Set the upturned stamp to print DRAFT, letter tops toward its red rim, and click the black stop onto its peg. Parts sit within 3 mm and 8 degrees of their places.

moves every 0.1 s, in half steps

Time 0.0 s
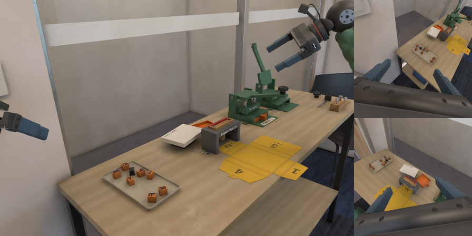C522 R571541467420555525506467594110e677615422 L423549360515563576597504477110e391611242

R501498498 L501498498
Re514490498
Re542470493
Re561454489
Re562446488 L502496497
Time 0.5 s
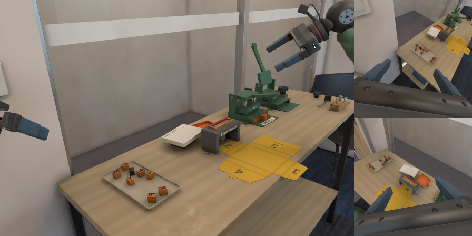C522 R571542467420555525506467594110e685609420 L423549360515563576597504477110e391611242

Re562446485
Re558446484
Re552444485
Re549442486
Re541444487
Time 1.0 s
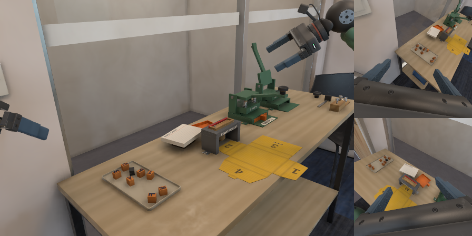C522 R571542467420555525506467594110e701594416 L423549360515563576597504477110e391611242

Re539448486
Re534450487
Re531450487
Re524454490
Re517458493
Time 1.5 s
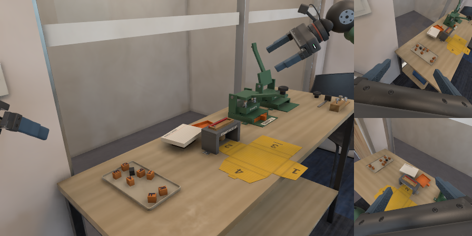C522 R571542467420555524506467594110e712579411 L423549360515563576597504477110e391611242

Re515462493
Re516462492
Re512466494
Re508468496
Re507476497
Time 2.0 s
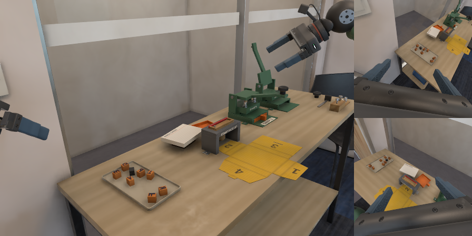C522 R571542467420555524506467594110e717568407 L423549360515563576597504477110e391611242

Re504474498
Re504476498
Re504474498
hold
Re500484503
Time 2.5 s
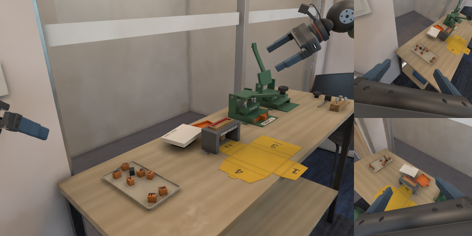C522 R571542467420555524506467594110e720561405 L423549360515563576597504477110e391611242

Re502478501
hold
Re500482500 Le500498503
hold
Re500482500 Le501502506
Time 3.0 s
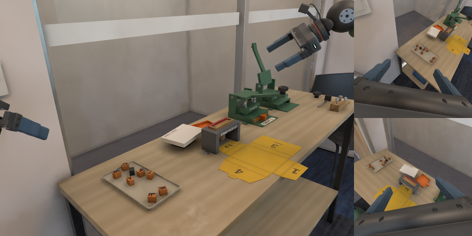C522 R571542467420555525506467594110e722556404 L423549360515564576597504477110e391610242

R500498497
Re497484500
hold
hold
hold
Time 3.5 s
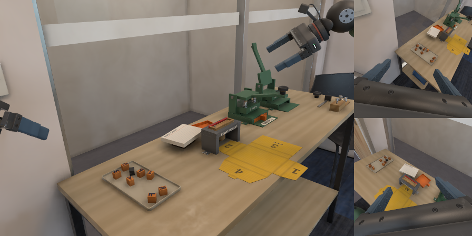C522 R571542467420555524506467594110e722553403 L423549360515563576597504477110e391610242

hold
R479504488498502499500
R457512477497504498500
R431518466496508495500
R418520460493512493500
R407522454490514493500
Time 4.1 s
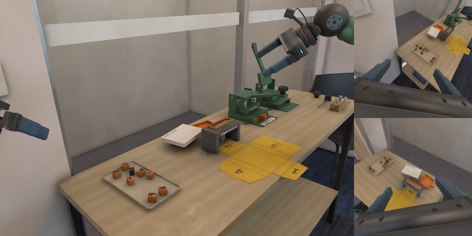C522 R559546462424559527510470595110e715553411 L423549360515564576597504477110e391610242

R407520454489516492500e416488571
R409518456489518492500e412486570
R407516454489518492500e402482570
R409518456487520491500
R411518457485520490500
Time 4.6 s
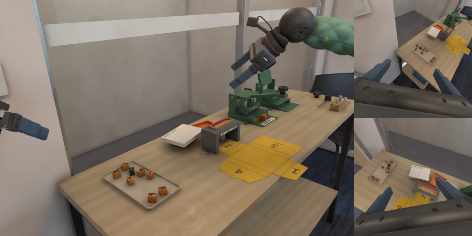C522 R537551452432566531522478595110e692549428 L423549360515564576597504477110e391611242

R412516458486520492500
R414518459486520492500e384480553
R412518458485522494500e381478548
R411518457485522494500
R412522458486520495500
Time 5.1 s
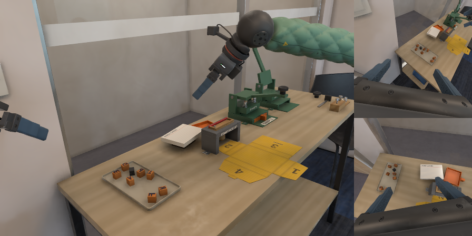C522 R513556441443575533539489592110e662544441 L423549360515563576597504477110e391610242

R414522459486520495500
R415526457488518496500e378496524
R415530457488518496500e380496518
R415538457490516498500e383502513
R418544460491512499500
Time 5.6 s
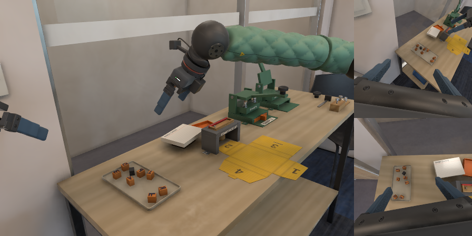C522 R487565429453582533555498584110e632542447 L423549360515563576597504477110e391610242

R435548467496506499500
R453548477
R473544486
R490534493
R498518496
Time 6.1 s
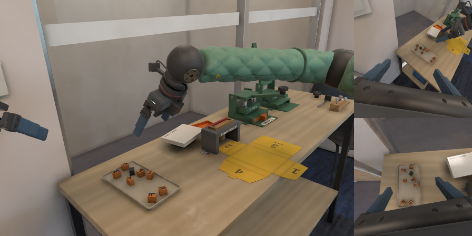C522 R475577424454583532557499582110e618547448 L423549360515563576597504477110e391610242

R501504498
hold
hold
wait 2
R506496499
R507494500
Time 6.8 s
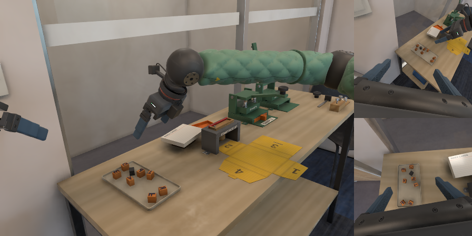C522 R475578424454583532557500582110e618548448 L423549360515563576597504477110e391610242

R506494499
hold
hold
hold
R490512508500504503460
R473526518502510504460
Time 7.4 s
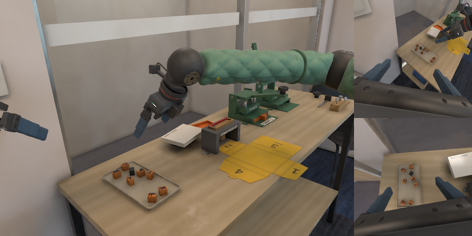C522 R475579425454582533558500582110e618548448 L423549360515563576597504477110e391610242

R452540530504516505460e445524498
R438544537507522507460e432522496
R432546541509526509462
R435548540509528509500
R439556538509528509500
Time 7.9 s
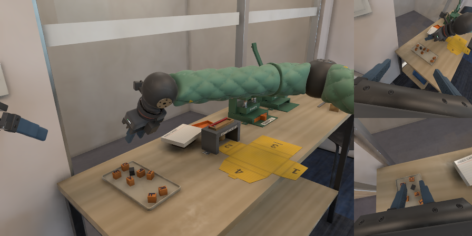C522 R459591434457578546573499569032e603554447 L422549360515563576597504477110e391610242

R444568534509524509500
R460570526505516506500
R480564515e467542491
R494552505502502501500e482532495
R500534500e488520496
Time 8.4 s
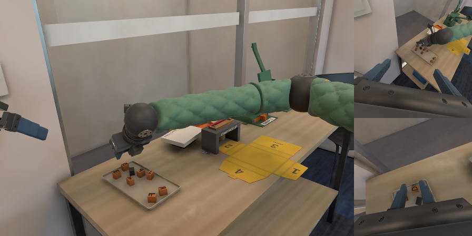C522 R449608440460574554581500559032e593563445 L423549360515563576597504477110e391610242

R501518498
R503502500
hold
hold
R502506501
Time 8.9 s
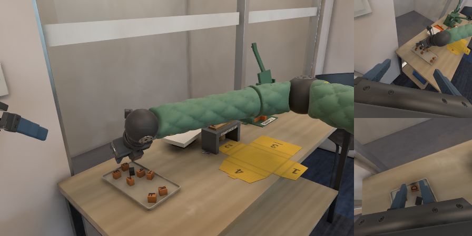C522 R449611440460574554580500559032e593565445 L423549360515563576597504477110e391610242

R500516503502498501500
R499520504
R499516504
R500512503
R500506503
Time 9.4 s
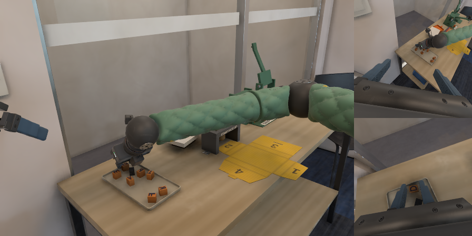C522 R449616441460574554580500560032e593568445 L423549360515563576597504477110e391610242

hold
R503498500
hold
hold
R503496500500500500468
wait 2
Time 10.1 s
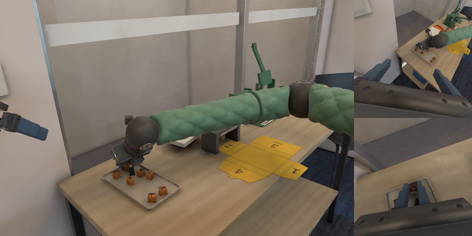C522 R449616441460574554580500560021e593568445 L423549360515563576597504477110e391610242

hold
R503494500
R503474500
R504448501
R517418507500496500500
R537404514500488500500e542452510 Le502504504
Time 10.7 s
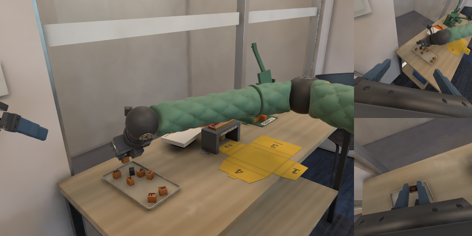C522 R450607442459574554579499561021e594563445 L423549360515563576597504477110e391610242

R560410525501472498500e582452516
R578420535502456497500
R586442538502446497500
R588454538504440498500
R588462538507436497500
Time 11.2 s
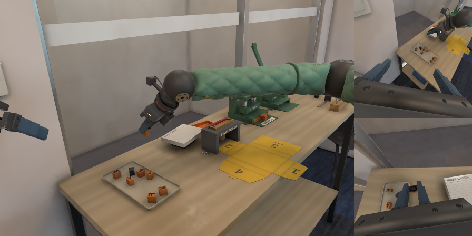C522 R466590449445574539555496583021e625554448 L423549360515563576597504477110e391610242

R585468535507434497500e616496491 Le502506504
R584474537506434499500e604502488 Le502508504
R581478535504436501500
R580484532506438499500
R581486535507440500500
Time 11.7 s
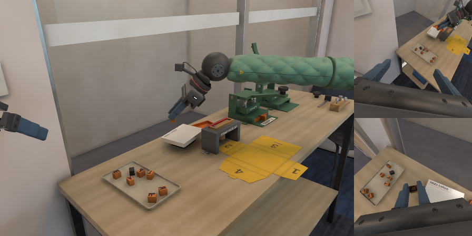C522 R490583460432574504495490599021e652555445 L423549360515563576597504477110e391611242

R587488537506438502500
R594492539506434502500
R601492541506436502500
R607494543505440503500
R607500543503452502500e523518492
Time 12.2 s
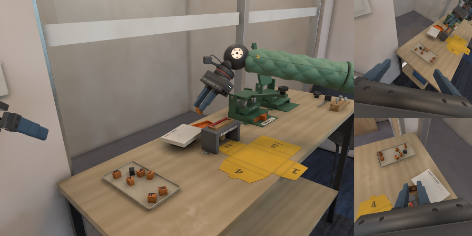C522 R514581470438573471444484582021e665563441 L423549360515563576597504477110e391611242

R609504547503466502500e530510489
R599510543503480500500e534506487
R585516535
R559522524
R530526513
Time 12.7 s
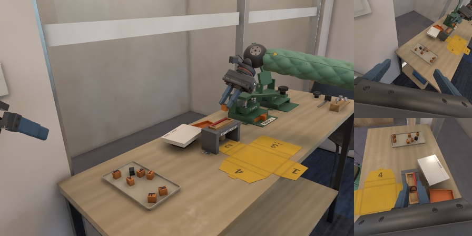C522 R537585480443573462432483571021e676565436 L423549360515563576597504477110e391611242

R509522504
hold
hold
hold
hold
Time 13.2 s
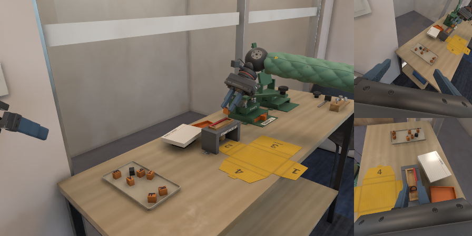C522 R538588481443573463432483571021e677566436 L423549360515563576597504477110e391611242

hold
R501498498
R500498497
hold
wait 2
R503514502
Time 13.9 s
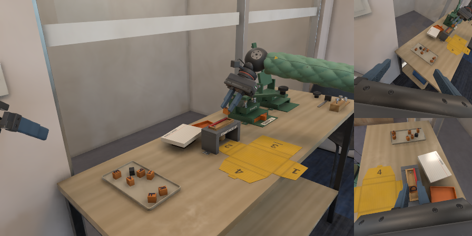C522 R538588481443573463432483571021e676566436 L423549360515563576597504477110e391611242

R508528506
R508528506
R507518505
R503510502
R503508500
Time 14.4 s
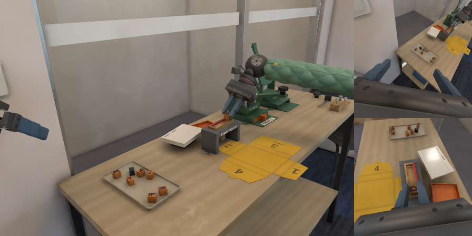C522 R539594483443573462432483571021e677569436 L423549360515563576597504477110e391611242

R505504496
R506500495
R502500497495500497500
R500502497488498489500
R497504500484498484500
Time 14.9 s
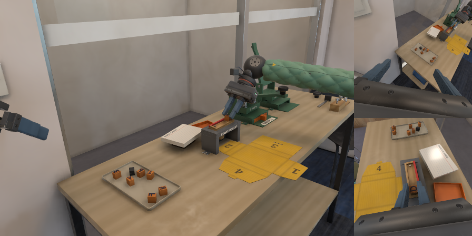C522 R539595482447573458430490571021e675569436 L423549360515563576597504477110e391611242

R499504504484500484500
R502504504488500489500
R503500502
hold
R503500500501500498500
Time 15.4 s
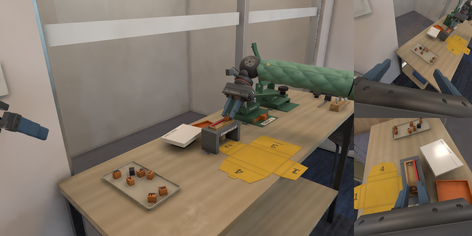C522 R540596483451574453430500572021e671568438 L423549360515563576597504477110e391611242

hold
hold
R501500498500500500511
hold
hold
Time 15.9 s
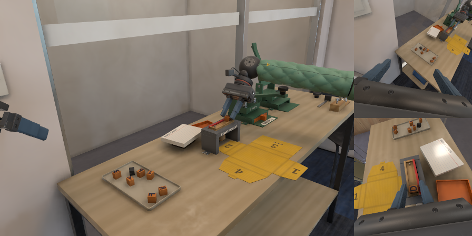C522 R540597483452574453430500572032e671568438 L423549360515563576597504477110e391611242

R501496498
R500484497
R499462494e489486505
R486448478500502500500e489482505
R466444451500508500500e489484505
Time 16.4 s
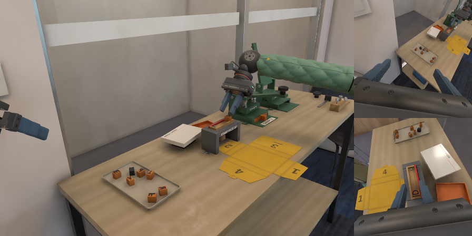C522 R537590481451574454431500572032e671566439 L423549360515563576597504477110e391611242

R447452426500520500500e496488502
R439464416501538498500e512482496
R438476415501554498500
R440482421501564498500
R446488428500566500500
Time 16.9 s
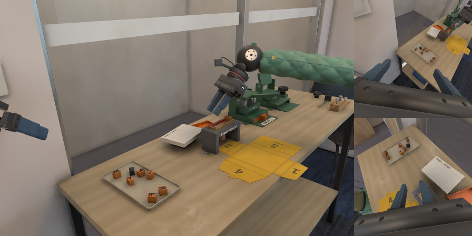C522 R523583462440575474461500592032e675560437 L423549360515563576597504477110e391611242

R451494431500564500500
R454498436500562500500
R455500442501562498500
R459502444500560497500
R458504441498562499500e433502526
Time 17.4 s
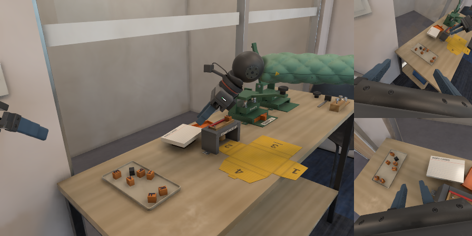C522 R509583444437577514521500598032e671552439 L423549360515563576597504477110e391611242

R458504441498564499500e417518532
R457508440498566499500e388508534
R454510436498568499500e367496533
R453514435498568499500e354490530
R452520429498568499500e333490522
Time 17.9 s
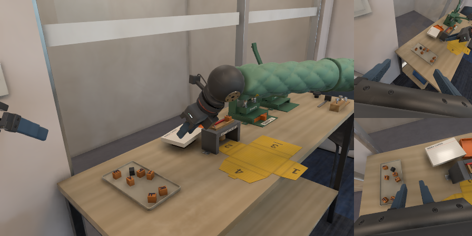C522 R497587428456578545572501569032e643552446 L423549360515563576597504477110e391610242

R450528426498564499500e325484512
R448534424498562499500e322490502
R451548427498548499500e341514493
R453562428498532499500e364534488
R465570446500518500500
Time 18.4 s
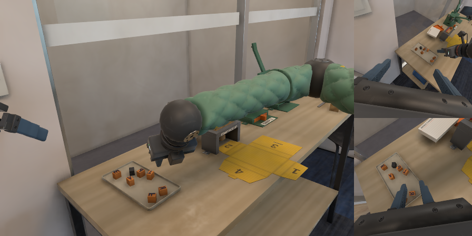C522 R483600410479579558594500533032e603553447 L423549360515563576597504477110e391610242

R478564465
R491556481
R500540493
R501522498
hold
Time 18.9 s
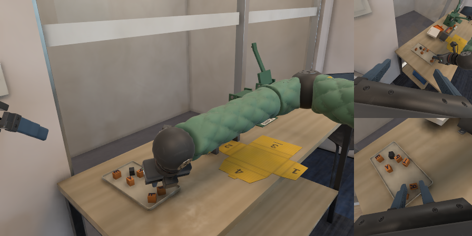C522 R481611406480578559595500531032e595561446 L423549360515563576597504477110e391610243

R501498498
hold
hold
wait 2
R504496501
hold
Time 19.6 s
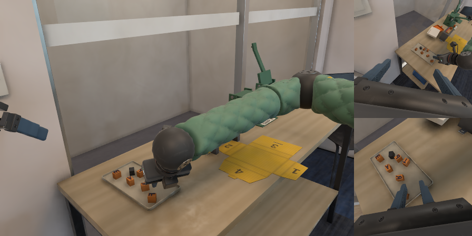C522 R481611406480578559595500532032e595561446 L423549360515563576597504477110e391610243

hold
hold
R487488508
R470480515500502500500
R449482523
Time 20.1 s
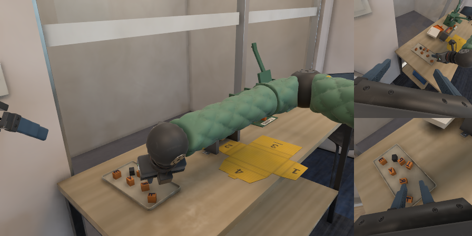C522 R477609409481579559595500531032e593560445 L423549360515563576597504477110e391610243

R443494526500502500500e460498491
R458506522e469500493
R478514511e477508494
hold
R500500500
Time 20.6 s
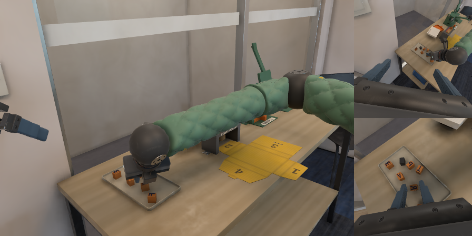C522 R469611413481579559595500530032e587560444 L423549360515563576597504477110e390611243

hold
hold
R503498500
hold
R502504501
R500512503
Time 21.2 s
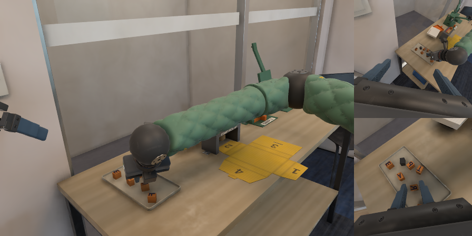C522 R469612413481579559595500530032e587560444 L423549360515563576597504477110e390611243

R500520503
R500520503
R500516503
R500510503
R502504501
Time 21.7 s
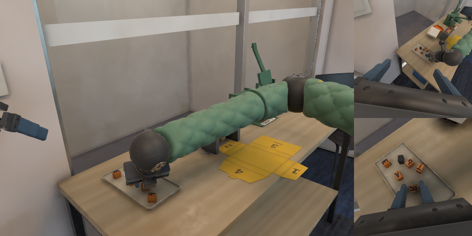C522 R468617414481579559595500530032e587563444 L423549360515563576597504477110e390611243

hold
hold
hold
R503496500500500500468
hold
hold
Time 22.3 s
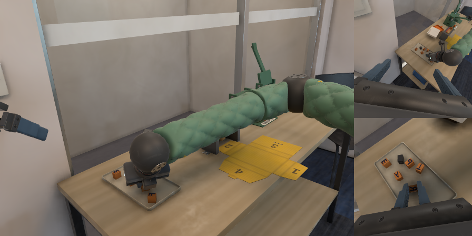C522 R468617414481579559595500530021e587563444 L423549360515563576597504477110e390611243

hold
R503486500
R503464500
R508434506500498500500
R520412517500494500500e527454507 Le502506501
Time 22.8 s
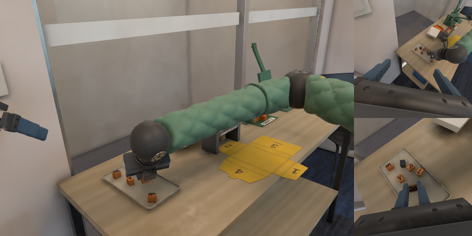C522 R469610414481579559595500531021e588560444 L423549360515563576597504477110e390611243

R535404534500480500500e562448512
R548416546500460497500e605454518
R559432556502446497500
R563446559503438495500
R560458557503434495500
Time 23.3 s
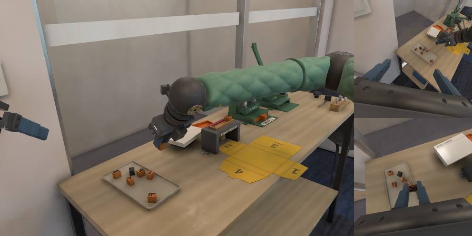C522 R481591426463579550578497563021e617548448 L423549360515563576597504477110e390610243

R557466557504432498500
R559472556504430498500e642510490
R560478554506430499500e625508482
R556480552506432499500
R556484552506432499500
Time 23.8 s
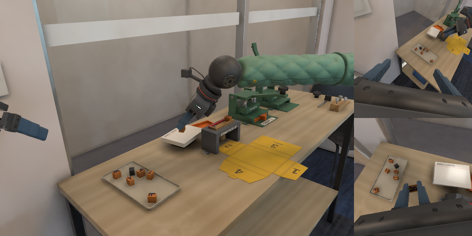C522 R497584442441578520522492597021e652549444 L423549360515563576597504477110e391611243

R555486551506436499500
R556490552507436500500
R559492551506434502500
R563496554506436502500
R566496559506436502500
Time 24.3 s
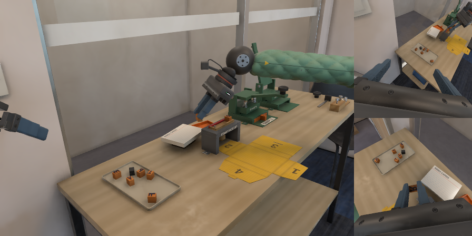C522 R510583455438578491471487595021e668556440 L423549360515563576597504477110e391611243

R573498563506438502500e510528497
R577502568503440502500e500524500
R579508572503456502500e504522498
R579516572503470502500e511520495
R567524562503486500500e511514495
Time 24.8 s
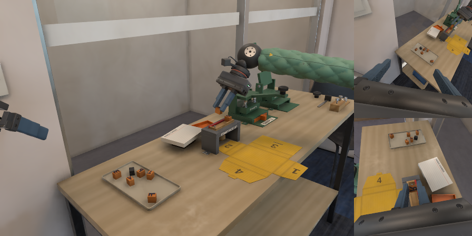C522 R532585475445577467432483572021e673561438 L423549360515563576597504477110e391611242

R550532547
R529532528
R515530510500500500500
R503516500
R501504498
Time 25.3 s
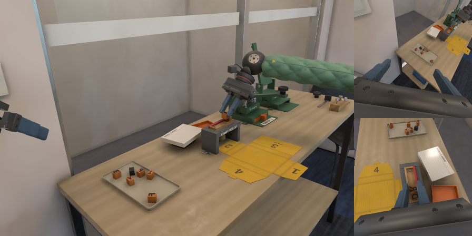C522 R537592480446577466432483571021e676565436 L423549360515563576597504477110e390611243

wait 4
R500498497
R498498496
hold
hold
hold
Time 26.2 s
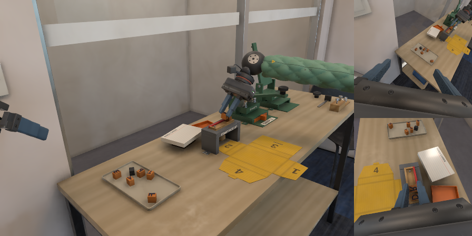C522 R536592480446577467432483571021e676565437 L423549360515563576597504477110e390611243

R504504498
R504510498
R503512500
R503510500
R504504498
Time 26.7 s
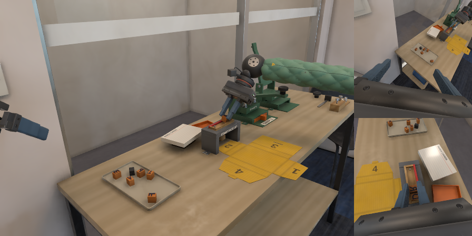C522 R537595480446577466432483571021e676566436 L423549360515563576597504477110e390611243

R506500495
R503498495496500495500
R501502498491500489500
R500504500484500484500
R500506503483500483500
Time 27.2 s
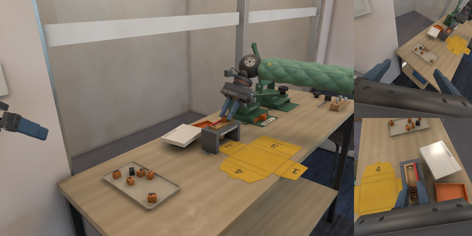C522 R537596480452578461431494572021e673565438 L423549360515563576597504477110e390611243

R500504503486500488500
R503502502
R504500501498500499500
hold
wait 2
R504500498500500500511
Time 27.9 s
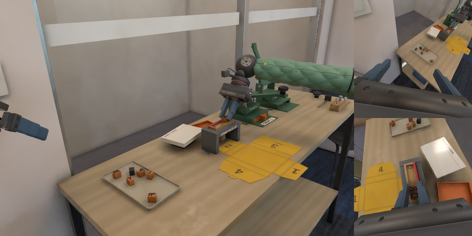C522 R537597481455578457431500572021e670565439 L423549360515563576597504477110e390611243

hold
hold
R501500498
R500486497
R498466496
